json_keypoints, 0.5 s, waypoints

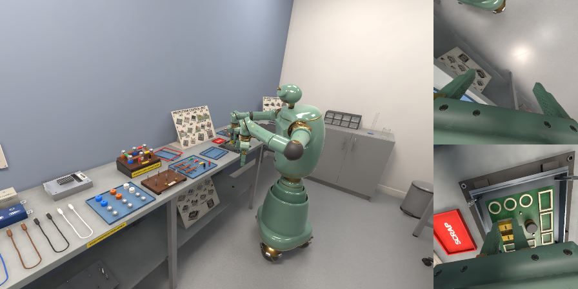R 480 -194 45, 0 0 -100, -84 55 0, 23. L 433 331 123, 1 0 -100, -1 100 0, 110. Base. Camera 535 1407 627, 4 -93 -37, -100 -7 7
{"right": {"points": [479.5, -194.0, 164.8, 497.6, -206.2, 44.9, 461.9, -182.7, 44.7]}, "left": {"points": [431.9, 330.9, 243.3, 432.2, 395.8, 123.2, 433.0, 265.8, 123.4]}, "base": [0.0, 0.0, 0.000]}

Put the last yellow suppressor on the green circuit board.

{"right": {"points": [480.5, -193.9, 165.8, 503.7, -210.2, 45.7, 455.4, -178.6, 45.9]}, "left": {"points": [432.1, 330.7, 243.1, 432.4, 395.6, 123.0, 433.2, 265.6, 123.2]}, "base": [-0.1, -0.1, 0.000]}
